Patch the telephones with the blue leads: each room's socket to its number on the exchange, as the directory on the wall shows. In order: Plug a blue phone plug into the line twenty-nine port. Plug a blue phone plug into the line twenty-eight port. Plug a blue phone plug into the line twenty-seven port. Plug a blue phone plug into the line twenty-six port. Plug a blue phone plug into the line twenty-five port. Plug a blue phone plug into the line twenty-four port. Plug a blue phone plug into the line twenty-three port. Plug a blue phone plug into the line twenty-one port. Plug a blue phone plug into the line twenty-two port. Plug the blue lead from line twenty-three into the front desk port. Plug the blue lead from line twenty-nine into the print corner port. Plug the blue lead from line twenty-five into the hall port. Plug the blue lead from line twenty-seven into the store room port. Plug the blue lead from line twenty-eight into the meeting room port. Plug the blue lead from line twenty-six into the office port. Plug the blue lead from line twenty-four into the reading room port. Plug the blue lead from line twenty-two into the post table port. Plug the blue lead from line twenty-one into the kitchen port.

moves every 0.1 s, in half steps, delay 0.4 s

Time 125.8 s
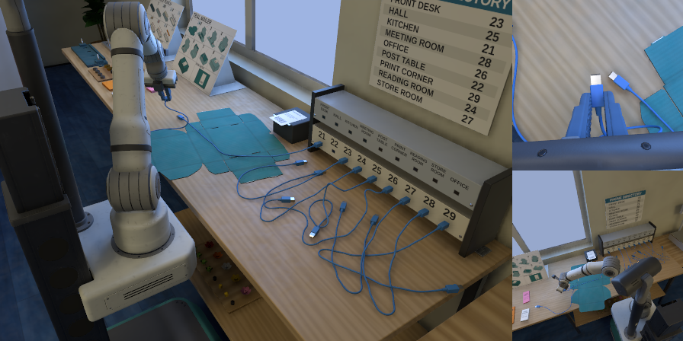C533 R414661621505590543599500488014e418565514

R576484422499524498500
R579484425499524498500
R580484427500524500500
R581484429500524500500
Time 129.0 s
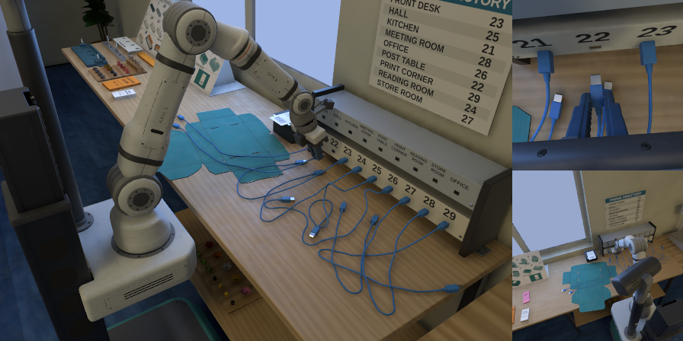C533 R547670534534591523555500416014e462561484

R521494511
R523496513
R517498512
R515500509500500497500
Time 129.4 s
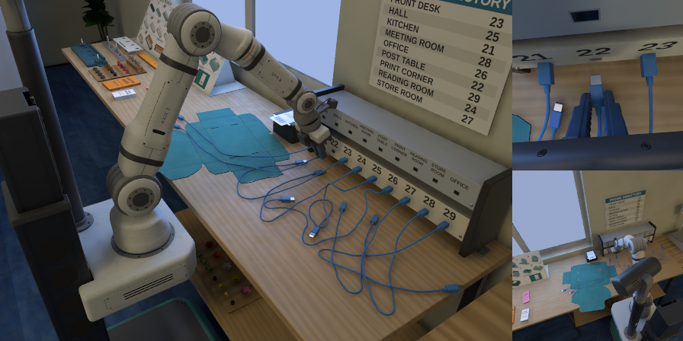C533 R549670535535591523555500416014e464562485

R516502510
R517502512503500498500
R520504512503500498500
R522506516502500496500
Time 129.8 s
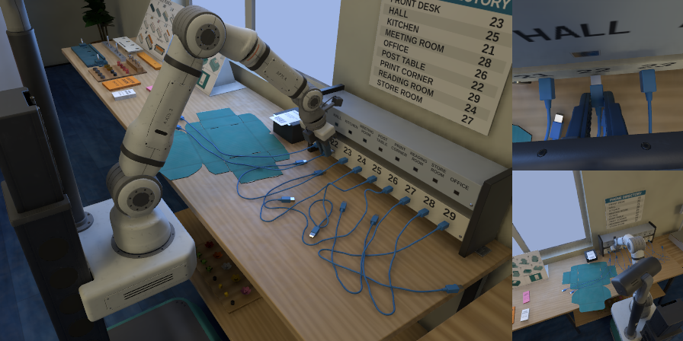C533 R553669537535591523555500416014e467563486

R522506516502500496500
R522508516503500495500
hold
R517506512502500496500
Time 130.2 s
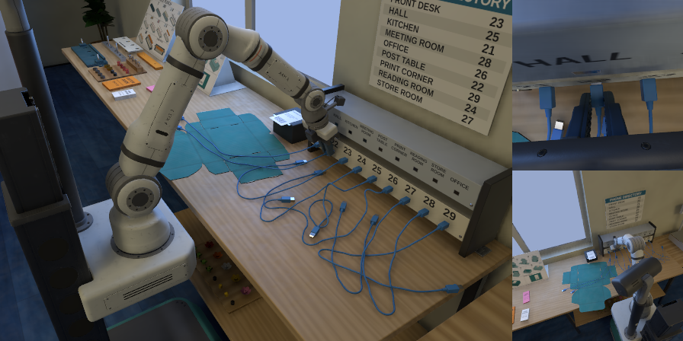C533 R555669539536590524555500416014e468564487

R511504507502500499500
R505500503500500500500
R500500500
R499498498500500500500
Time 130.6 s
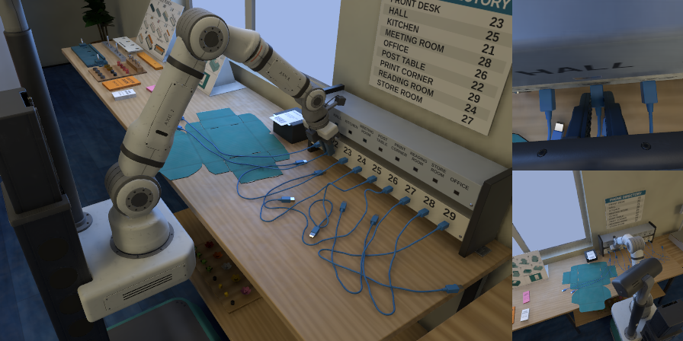C533 R555669539535591523555500416014e469565488

hold
hold
R499498498500500500510
R499498498500500500506
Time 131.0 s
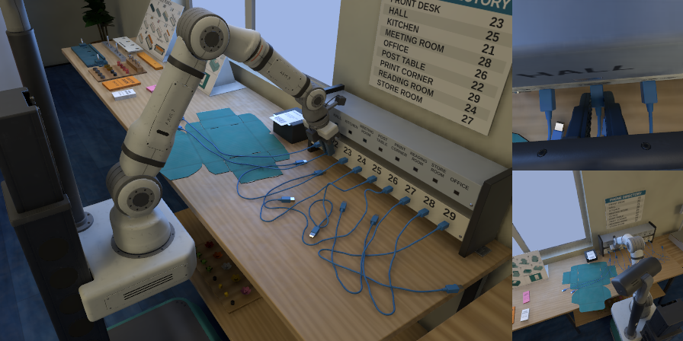C533 R555669539535591523555500416014e468564487

hold
hold
R497498500
R488482497
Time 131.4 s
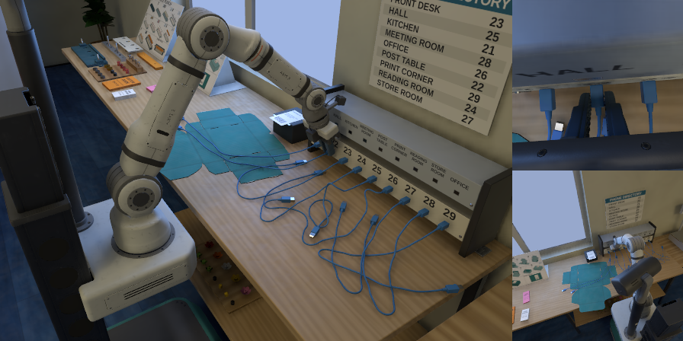C533 R555669539535591523555500416020e468564487

R475468497
R451474503
R433496509
R445538508
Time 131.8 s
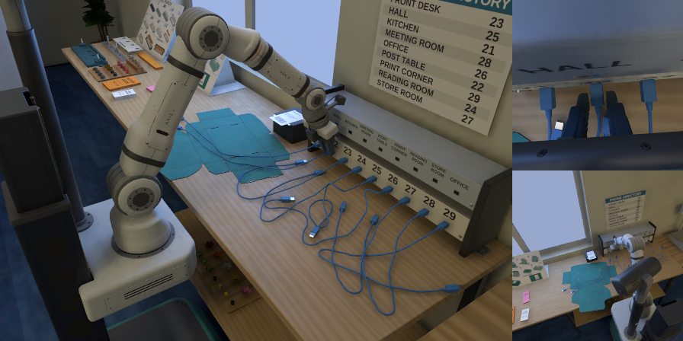C533 R555669539535591523555500416020e468564487

R473570501
R488572504500504500500
R486548511500510500500
R479524519500520500500
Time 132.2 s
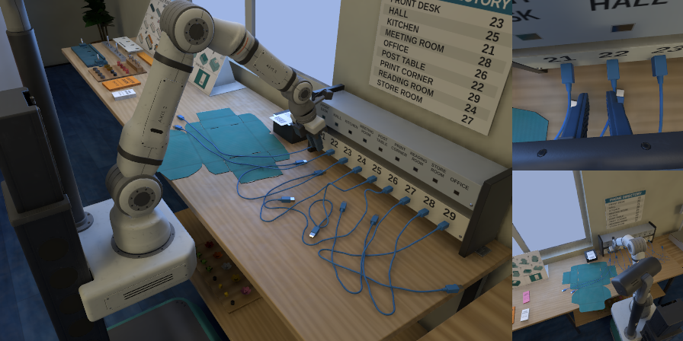C533 R544666539535591523555500416020e460560485

R481510525500530500500
R481502528500532500500
R481500525500528500500
R488500517500518500500
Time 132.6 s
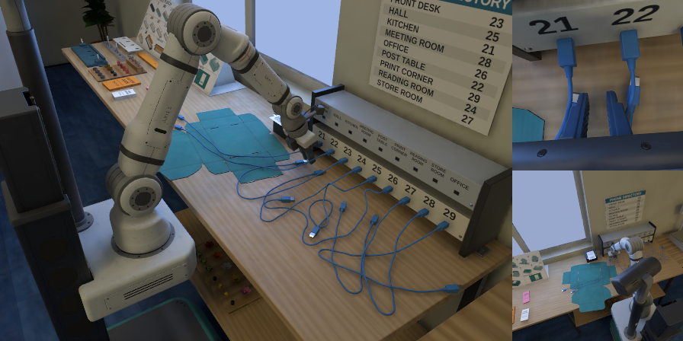C533 R540678541536591521550500413019e463563489

hold
hold
hold
hold
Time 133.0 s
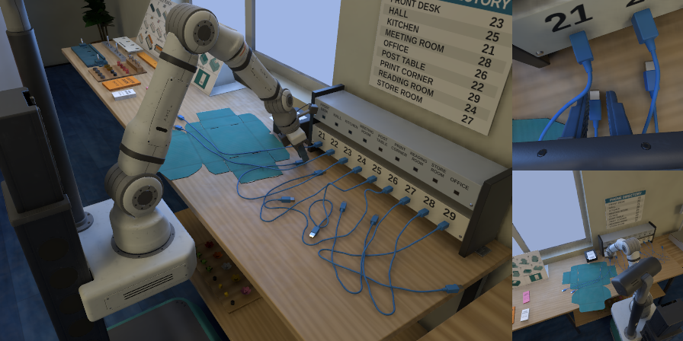C533 R537679546540591513531500405019e462563494

R499512498502502499505
R497522500
R492522499
R488514497
R482508494
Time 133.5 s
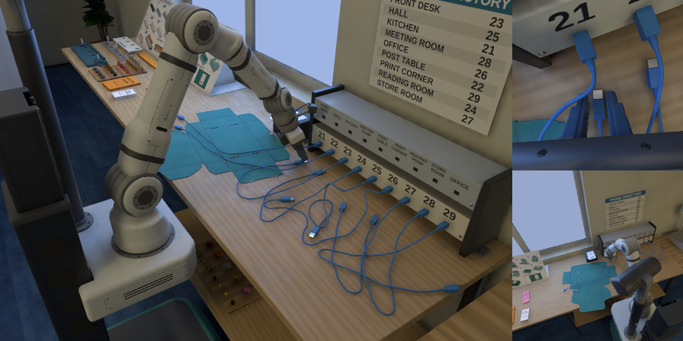C533 R536679547540591512530500405019e461564495

R482502494
R488500497
hold
R499500498
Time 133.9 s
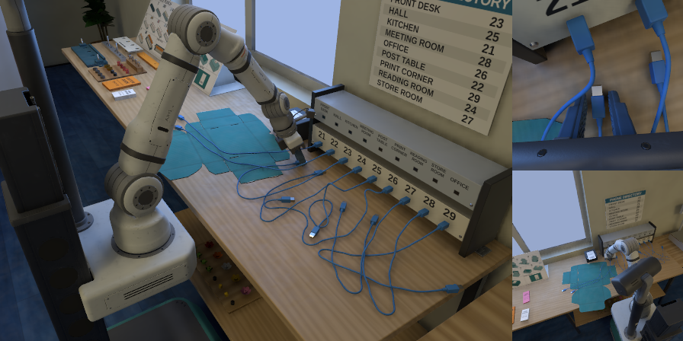C533 R535683546541590513529500404024e462564496

hold
R500498500500500500475
hold
R500500500
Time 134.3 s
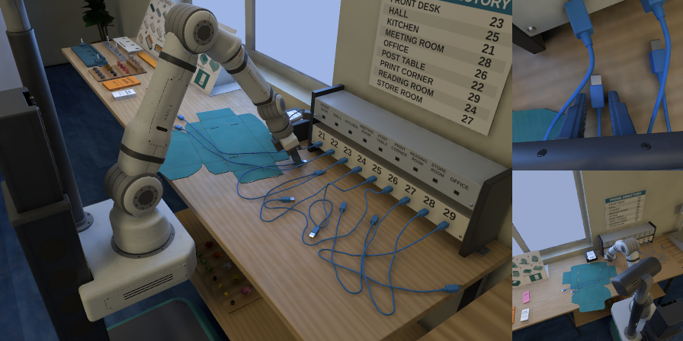C533 R532684546541590513529500404024e461564495

hold
hold
hold
R500498500
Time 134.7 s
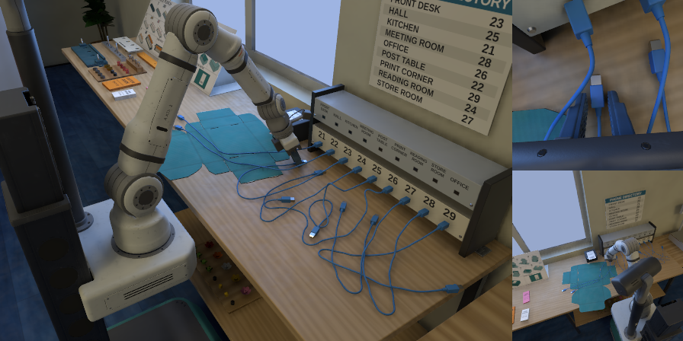C533 R532684545541590513529500404023e461564495

R493484498
R488466497500498500500
R483446495500492500500
R483432495500488500500
R489418496500482500500
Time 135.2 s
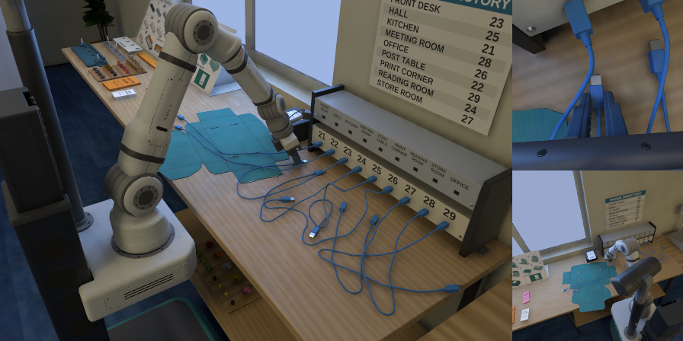C533 R532683545541590513529500404014e461564495

R498410497498476501500
R514408502498474501500
R528414503500474500500
R540430509500480500500
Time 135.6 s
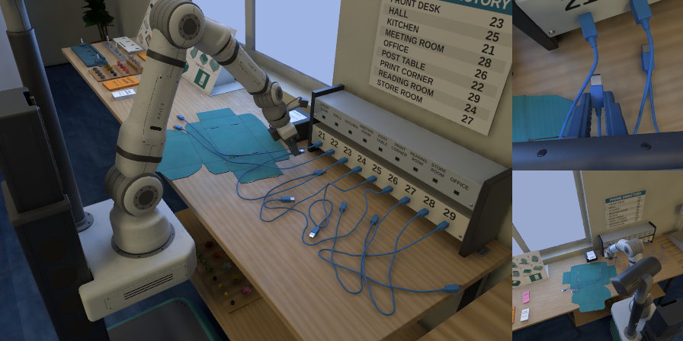C533 R529671544540590515535500406014e454559489

R543446512500488500500
R541468516
R534486514500498500500
R522496508
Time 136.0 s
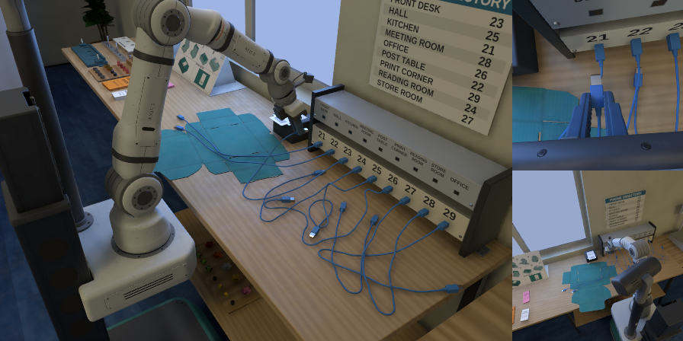C533 R531654544537591521550500413014e448555481

R508500504
hold
hold
R511498504
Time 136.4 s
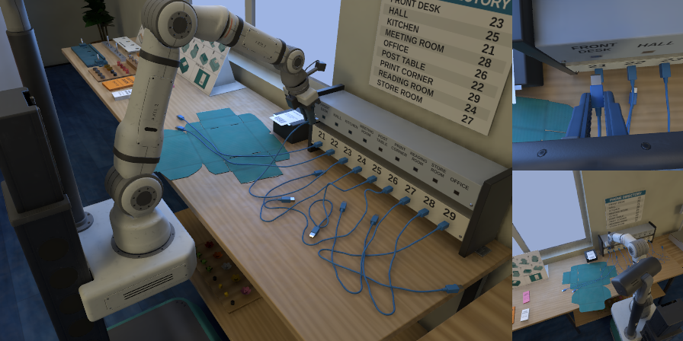C533 R540647548535591523555500416014e451556483

R520494510
R521496511
R516498510
R513502510502500499500
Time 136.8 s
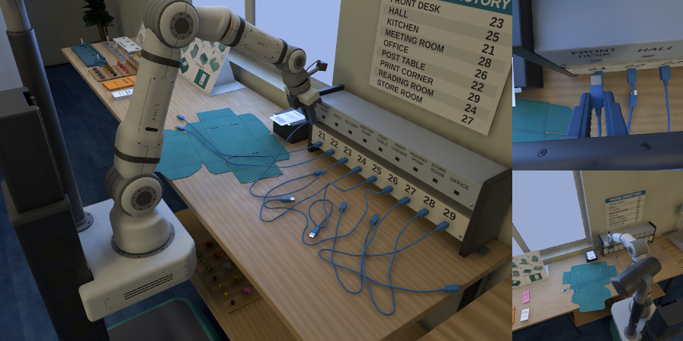C533 R541647548535591523555500416014e452557483

R516502510
R520504512503500498500
R521506514502500496500
R522506516
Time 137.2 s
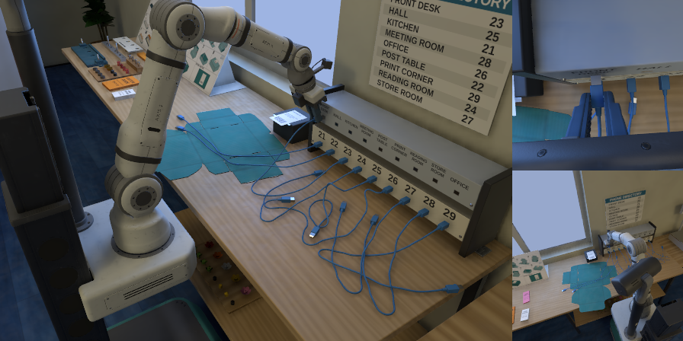C533 R545646550535591523555500416014e455558485

R525508516503500495500
R522508516
hold
R517506512502500496500
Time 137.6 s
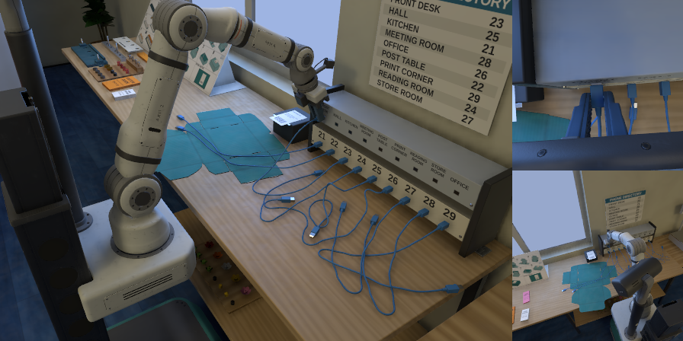C533 R547646551536590524555500416014e457559486

R511504507502500499500
R505502503
R500500500500500500500
R499500498
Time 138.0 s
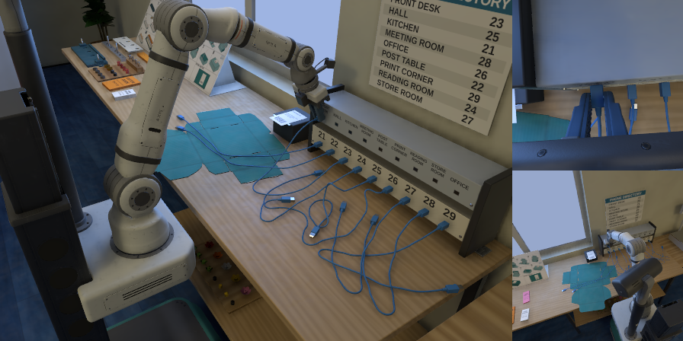C533 R547646551536590523555500416014e458560487

hold
hold
R499500498498500501511
hold
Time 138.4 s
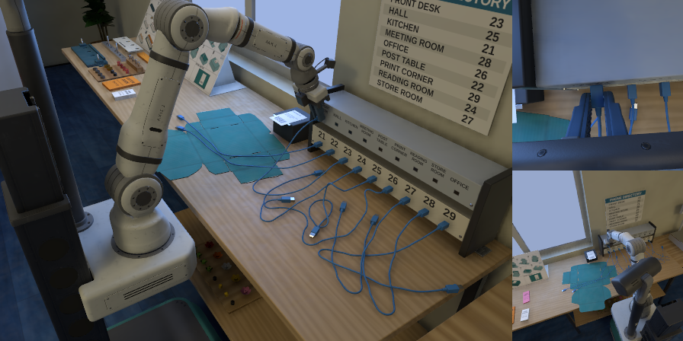C533 R547646551535591523555500416014e457559486

hold
hold
R496488495
R492470483
R497464457
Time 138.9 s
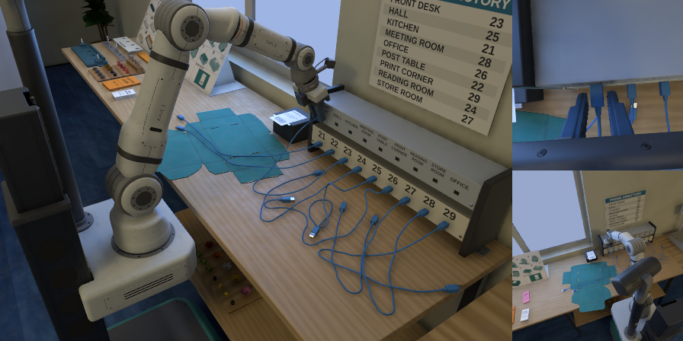C533 R547646551535591523555500416024e457559486

R510472426500504500500
R523486403500506500500
R530494395500508500500
R532500396500508500500
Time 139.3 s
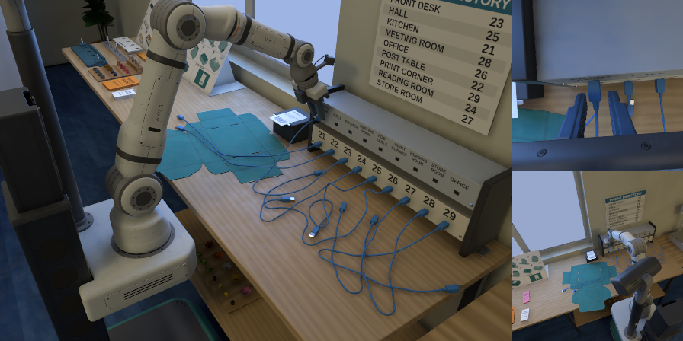C533 R546642549535591523555500416025e455558485

R532500396500510500500
R532500396500510500500
R531500394500510500500
R532500396500512500500
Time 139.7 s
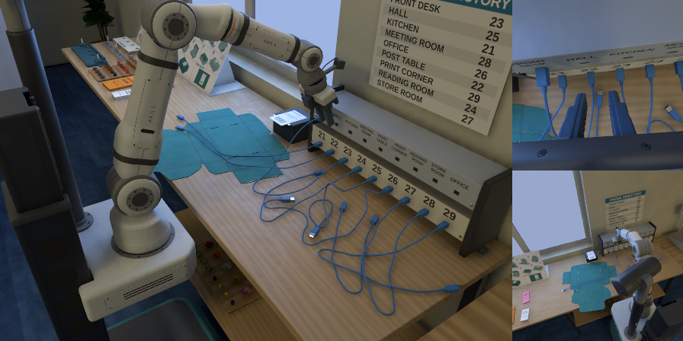C533 R551639529536591522551500414025e452556477

R532500396498512501500
R532500396497512500500
R534500394499514498500
R532500396500514500500
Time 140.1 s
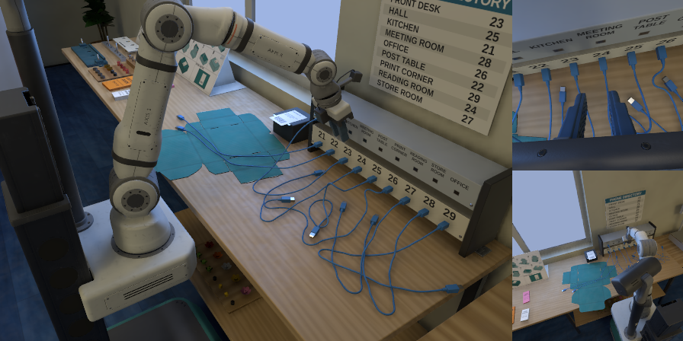C533 R558640506537591520545501411025e452555471

R532500396500512500500
R532500396499512498500
R532500396499514498500
R532500396498512501500
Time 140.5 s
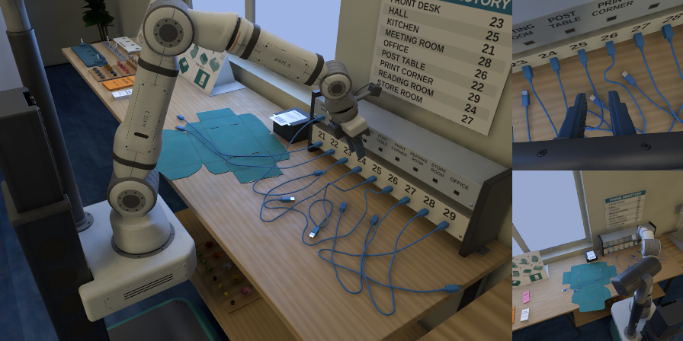C533 R565639484539591516536501407025e455555466

R532500396498512501500
R532500396499512498500
R532500396499512498500
R532500396500510500500
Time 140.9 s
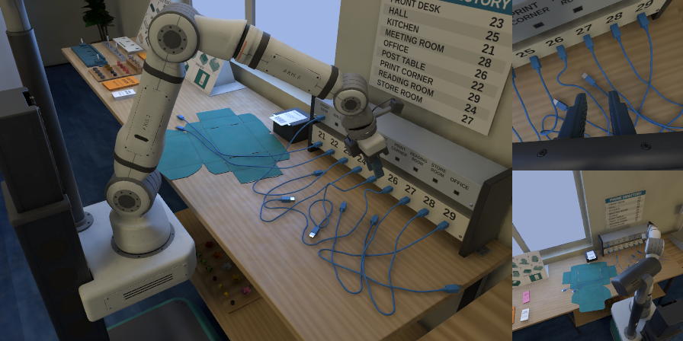C533 R572640462541591512527501404025e459557460

R532500396500508500500
R532502396499508498500
R535504396499508498500
R538522412500506500500
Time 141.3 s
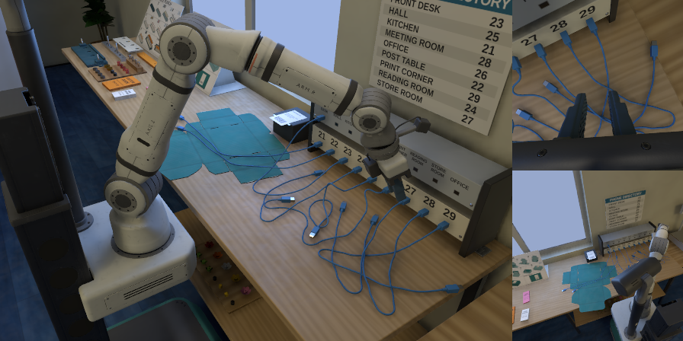C533 R578640442541591509520500402025e466560453

R544554440500504500500
R548582470
R547594491
R545596503
